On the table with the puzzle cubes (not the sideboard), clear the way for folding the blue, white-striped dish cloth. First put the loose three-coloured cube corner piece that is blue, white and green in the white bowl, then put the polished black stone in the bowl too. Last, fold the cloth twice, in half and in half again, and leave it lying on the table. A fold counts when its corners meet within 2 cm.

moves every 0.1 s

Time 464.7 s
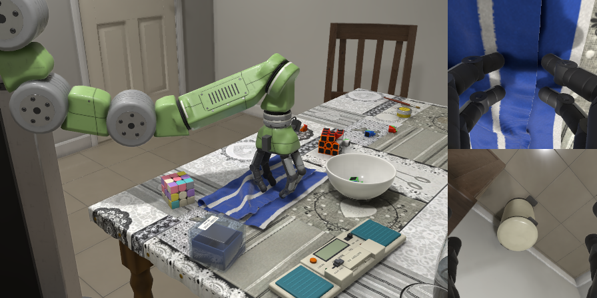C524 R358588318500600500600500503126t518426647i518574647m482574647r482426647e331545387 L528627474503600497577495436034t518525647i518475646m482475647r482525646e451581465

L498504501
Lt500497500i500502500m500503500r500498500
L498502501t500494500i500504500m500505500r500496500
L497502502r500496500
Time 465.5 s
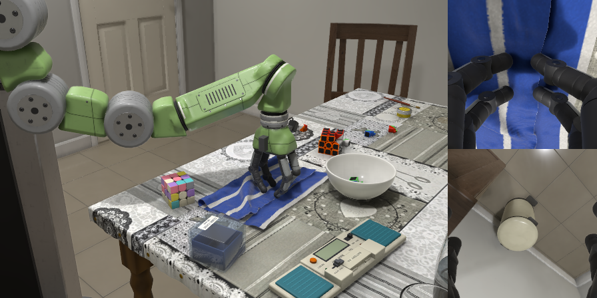C524 R358588318500600500600500503126t518426647i518574647m482574647r482426647e331545387 L526628475503600497577495436015t518514647i518484646m482484646r482519647e450582465

L497502503t500495500i500504500m500504500r500494499
L496502503t500495500i500504500m500505500r500494499
L496502503t500495500i500504500m500504500r500495500
L496501502t500495500i500503501m500504501r500495500
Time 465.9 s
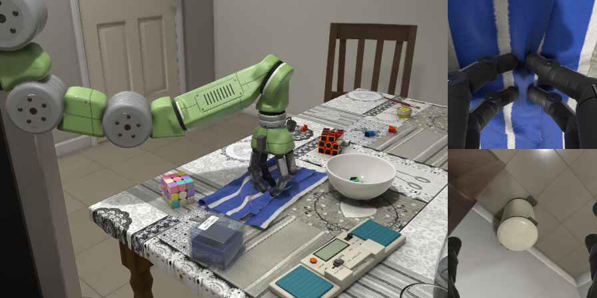C524 R358588318500600500600500503126t518426647i518574647m482574647r482426647e331545387 L525628476504600497577495436006t518510647i518488646m482489646r482513646e449582466

L496501502t500495500i500503501m500504501r500496500
L496502503t500494500i500504501m500504501r500495500
L497502502500500500500t500494500i500505500m500505500r500495500
Lt500493499i500505500m500505500r500495500
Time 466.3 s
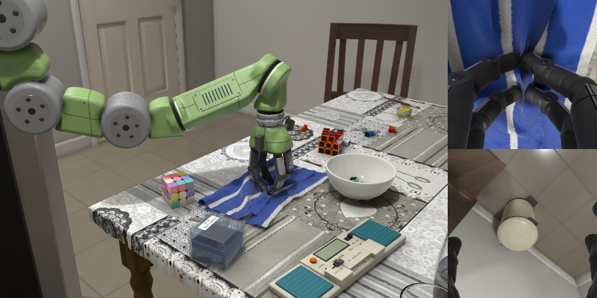C524 R358588318500600500600500503126t518426647i518574647m482574647r482426647e331545387 L525628477504600497577495436000t518507648i518490647m482493647r482510647e448583466

Lt500498498i500507499m500507499r500494499
Li500503499r500493499
L498502501t500492497i500507497m500507497r500493497
L500494500t500488495i500511494m500511494r500488494
L503486498t500487495i500513494m500513493r500487493
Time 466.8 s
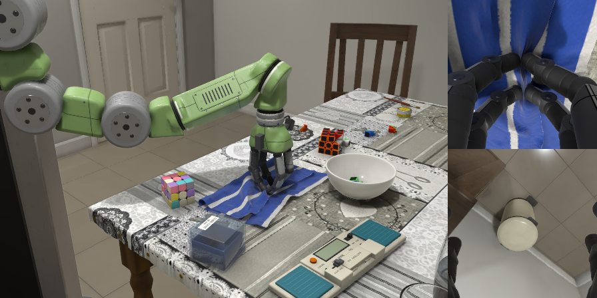C524 R358588318500600500600500503126t518426647i518574647m482574647r482426647e331545387 L525627476504600497577495436000t518506648i518490648m482494648r482509648e448582466

L512483493499500499500r500487494
L520485489498500498500
L520492490499500498500
L516498492499500498500
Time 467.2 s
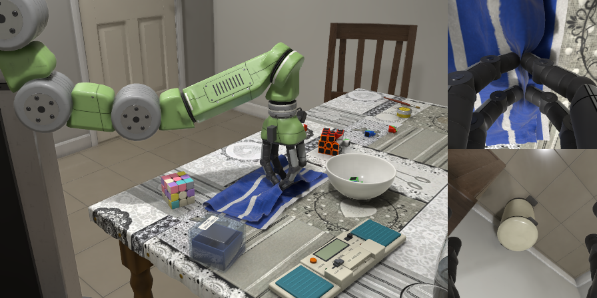C524 R358588318500600500600500503126t518426647i518574647m482574647r482426647e331545387 L532621472505600495577493436000t518505648i518490648m482494647r482509647e455578465

L509500496
L502499499
hold
hold
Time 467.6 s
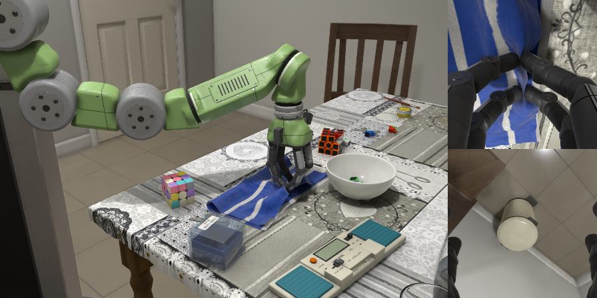C524 R358588318500600500600500503126t518426647i518574647m482574647r482426647e331545387 L534622471506600495577492436000t518505648i518490648m482494647r482509647e456578465

hold
hold
L502505501497500497500
L504510501495500494500
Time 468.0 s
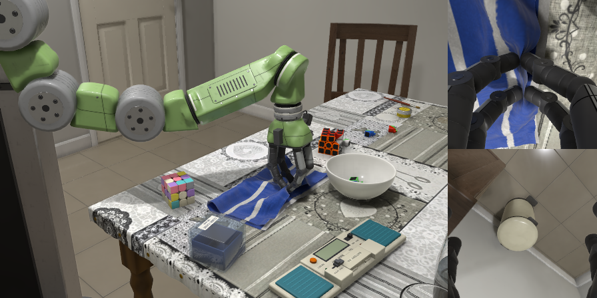C524 R358588318500600500600500503126t518426647i518574647m482574647r482426647e331545387 L535623471509599492576488436000t518505648i518490648m482494647r482509647e456579465

L503511501495500494500
L501510501496500495500i500514494m500512494
L500506500497500496500t500494497i500509496m500507496r500492496
L501501499497500496500t500503498i500501498m500498498r500500498
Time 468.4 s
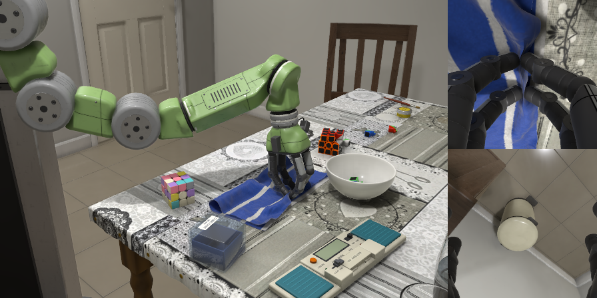C524 R358588318500600500600500503126t518426647i518574647m482574647r482426647e331545387 L536627471515598487575480437000t518505648i518490648m482494647r482509647e453583466

L501498499497500496500t500510499i500495499m500491499r500506499
L501498500497500496500t500510499i500494499m500491500r500507500
L502497499497500496500t500508500m500492500
L502497496497500497500t500503500m500496500
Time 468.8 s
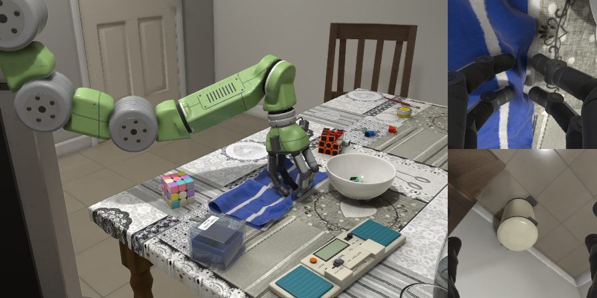C524 R358588318500600500600500503126t518426647i518574647m482574647r482426647e331545387 L538626470521596483574472438015t518516646i518485646m482485646r482515646e451585467

L503496494497500497500m500499500r500501500
L505496492497500497500
L505498491498500498500
L505500492
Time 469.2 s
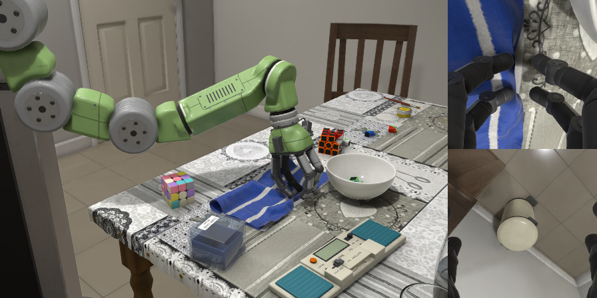C524 R358588318500600500600500503126t518426647i518574647m482574647r482426647e331545387 L540625466524595479573468439016t518516647i518484646m482484646r482516646e451586466

L504502495
L502503498t500503500i500497500m500497500r500504500
L499494501502498502500t500509500i500491500m500491500r500509500
L497483505505496505500t500511500i500489500m500489500r500511500
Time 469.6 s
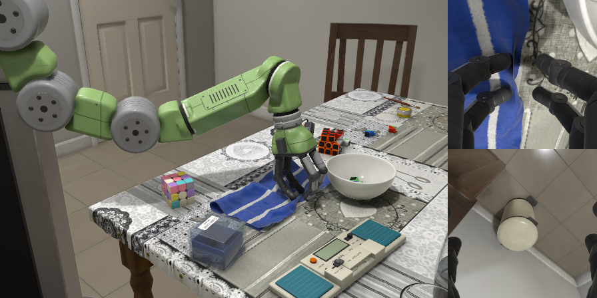C524 R358588318500600500600500503126t518426647i518574647m482574647r482426647e331545387 L541625465523595481574470440022t518519647i518481646m482482646r482519646e453585465

L495481510506492507500t500508500
L494486515505488508500
L493491518504485509500
L494492519504484509500
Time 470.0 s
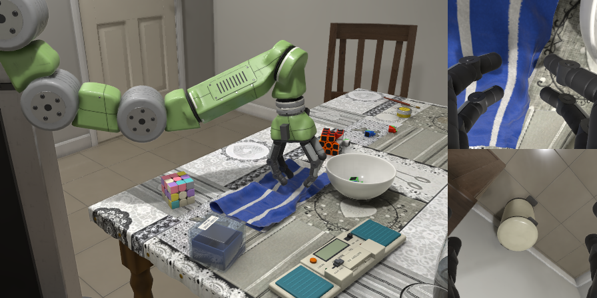C524 R358588318500600500600500503126t518426647i518574647m482574647r482426647e331545387 L538619472513599492587485454038t518527647i518473646m482473646r482527646e456579466

L495493519503484508500
L496494518503484507500
L497496517502483506500
L499496516502483505500
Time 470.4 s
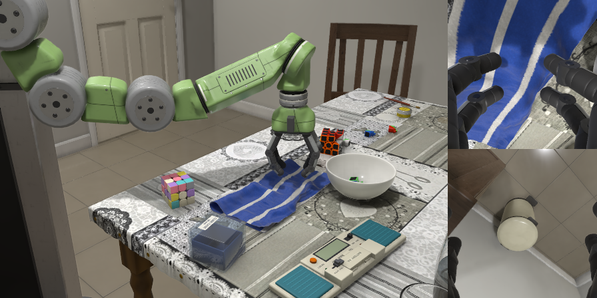C524 R358588318500600500600500503126t518426647i518574647m482574647r482426647e331545387 L537617478505600497596495474039t518527647i518473646m482473646r482527646e460575468

L501497516502482504500
L503498516501482503500
L503499515500482502500
L504499514500482501500
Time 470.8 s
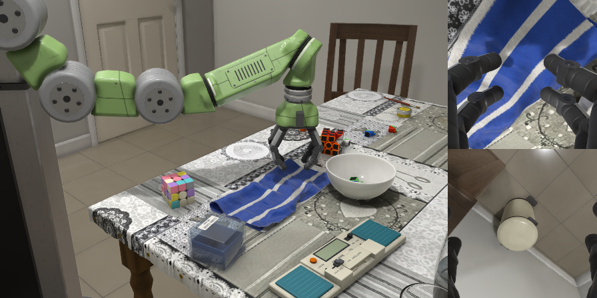C524 R358588318500600500600500503126t518426647i518574647m482574647r482426647e331545387 L538617485500600499600500500039t518527647i518473646m482473646r482527646e464571470

L504500513501482500500
L505500513501482500500
L505500513500482500500
L506500514500482499500
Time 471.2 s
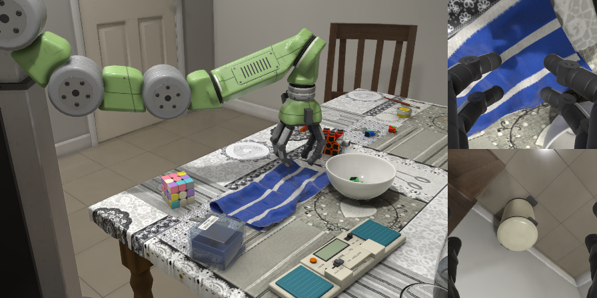C524 R358588318500600500600500503126t518426647i518574647m482574647r482426647e331545387 L541617490499600500596501528039t518527647i518473646m482473646r482527646e467570473

L506500514500482499500
L505500513500482500500
L505500513500482500500
L505500513500482499500
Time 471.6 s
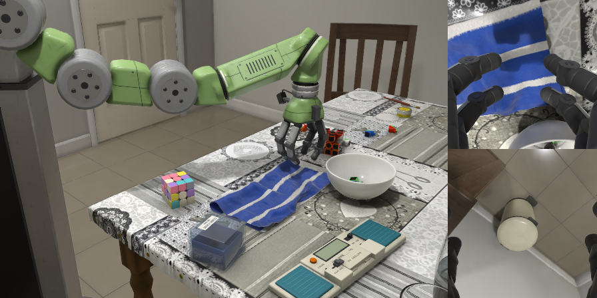C524 R358588318500600500600500503126t518426647i518574647m482574647r482426647e331545387 L544618497499600500583501556039t518527647i518473646m482473646r482527646e470568476

L505500514500482499500
L505500514500482500500
L504500511500485500500
L503500509500488500500
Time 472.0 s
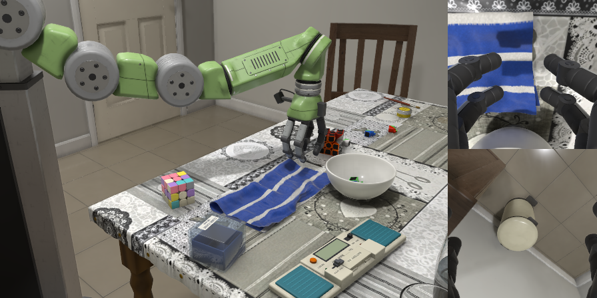C524 R358588318500600500600500503126t518426647i518574647m482574647r482426647e331545387 L546618501499600500569501573039t518527647i518473646m482473646r482527646e473566479

L501499505500493499500
hold
L499499501
L499499501500500500500
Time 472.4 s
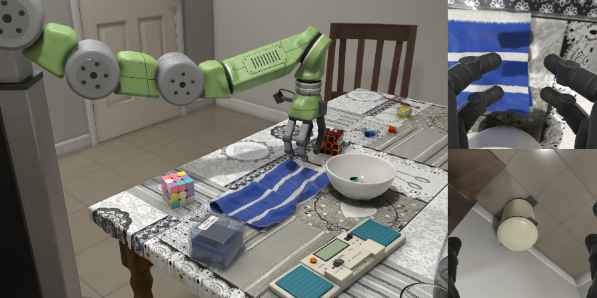C524 R358588318500600500600500503126t518426647i518574647m482574647r482426647e331545387 L547618502500600500564500577039t518527647i518473646m482473646r482527646e473565480

hold
L499501500
L499508495500501500500
L499515491
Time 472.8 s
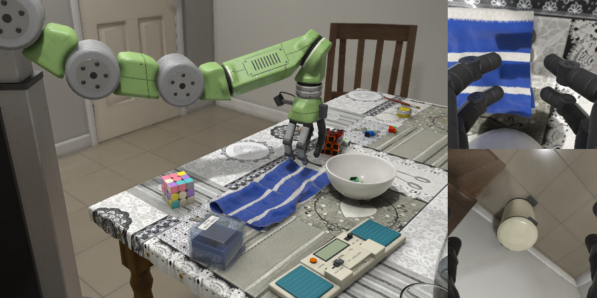C524 R358588318500600500600500503126t518426647i518574647m482574647r482426647e331545387 L547621501500600500564500577039t518527647i518473646m482473646r482527646e473566479

L499518490500501500500
L499517492
L499513496
L499510499
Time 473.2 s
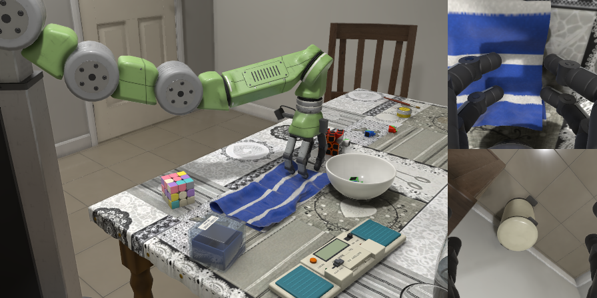C524 R358588318500600500600500503126t518426647i518574647m482574647r482426647e331545387 L547628498500600500565500576039t518527647i518473646m482473646r482527646e473569477

L499505501
L498502501t500497500i500502500m500502500r500497500
L497502500t500495500i500504500m500504500r500495500
L497502499t500495500
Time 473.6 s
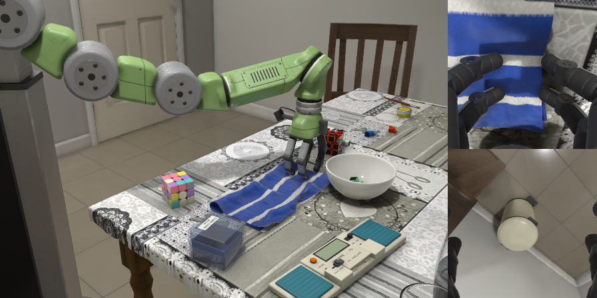C524 R358588318500600500600500503126t518426647i518574647m482574647r482426647e331545387 L547628498500600500565500576035t518525647i518474646m482474646r482525646e473570477

L497502499t500495500i500504501m500504501r500495500
L496502499t500495500i500504501m500504501r500495500
L496502498t500495500i500504501m500504501r500495500
L496502498t500495500i500504500m500505500r500495500
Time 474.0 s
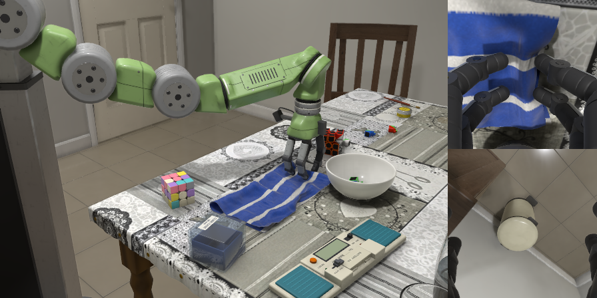C524 R358588318500600500600500503126t518426647i518574647m482574647r482426647e331545387 L546628497500600500565500576022t518518647i518480646m482480646r482519647e472571477

L496502499t500495500i500505500m500505500r500495500
L497502499t500495500i500504500m500505500r500495500
L496502499t500495500i500504500r500495500
L496502498t500495500i500504500m500504500r500495500
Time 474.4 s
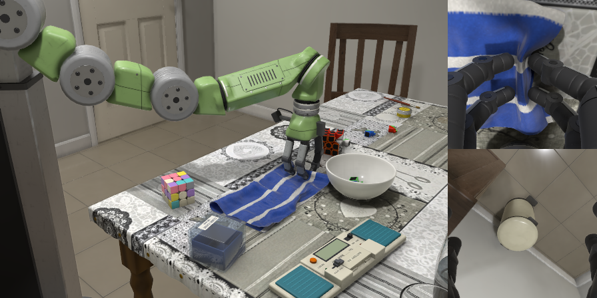C524 R358588318500600500600500503126t518426647i518574647m482574647r482426647e331545387 L545628496500600500565500576011t518512647i518485646m482486646r482513647e471572476

L496502498t500495500i500503501m500504501r500495500
Lt500495500i500503501m500503501r500495500
L496502499t500495500i500503501m500503501r500495500
L496502498t500495500i500504501m500504501r500495500
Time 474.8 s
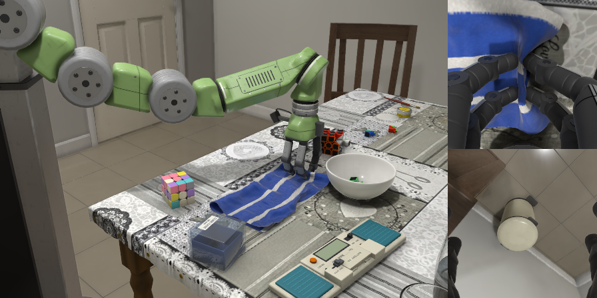C524 R358588318500600500600500503126t518426647i518574647m482574647r482426647e331545387 L544628495500600500565500576002t518507647i518489646m482490646r482509647e470573476

Lt500494499i500504500m500505500r500494499
Lt500493499i500505500m500505500r500493499
Lt500498499i500501500m500507500r500492499
Lt500494498i500506498m500506498r500492497
L498502500t500490495i500512495m500512494r500486493
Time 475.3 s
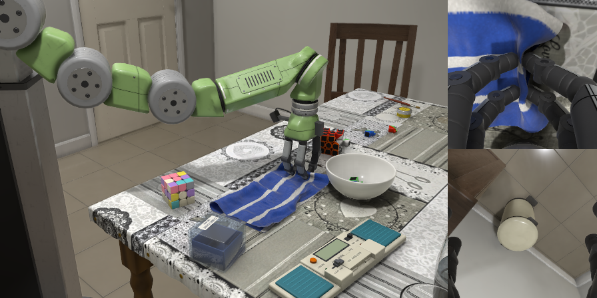C524 R358588318500600500600500503126t518426647i518574647m482574647r482426647e331545387 L544628495500600500565500576001t518506648i518489647m482491648r482509649e470574475

L497494499t500486494i500517493m500517492r500481491
L496482498m500517492
L493469494
L489462489
